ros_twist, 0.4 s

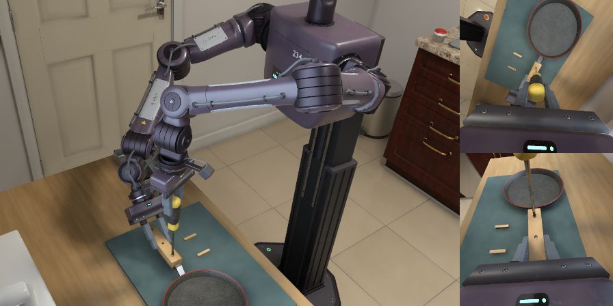R 564 91 55, -8 73 -68, 99 10 0, 30. L 558 154 240, -1 0 -100, 88 47 -1, 29. Base. Camera 925 927 1042, -45 -67 -60, -86 51 7

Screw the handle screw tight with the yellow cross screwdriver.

right_twist: {linear: {x: 0.000, y: 0.000, z: 0.000}, angular: {x: 0.00, y: 0.00, z: 0.00}}
right_gripper: {position: 0.000}
left_twist: {linear: {x: 0.004, y: -0.002, z: 0.000}, angular: {x: -0.01, y: 0.00, z: -2.19}}
left_gripper: {position: 0.000}
cmd_vel: {linear: {x: 0.000, y: 0.000}, angular: {z: 0.000}}
